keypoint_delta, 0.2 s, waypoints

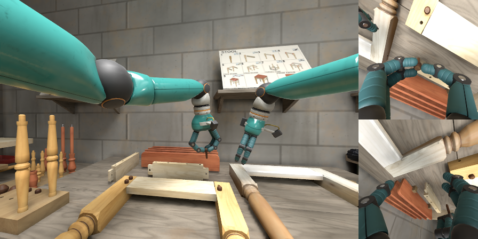R 252 134 517, -19 93 32, -55 17 -82, 98, tips 0 -58 145, 12 56 147, -12 57 147. L 104 127 507, 13 98 15, -95 17 -26, 6, tips 0 14 129, 12 -9 130, -12 -9 131. Base. Head 12 0. Camera 959, 0 1 100, 100 0 0

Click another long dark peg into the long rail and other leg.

R500499499502499504497501497t500500500i500500500m500500500 L541550459475500470469508458t500498499i500503500m500503500
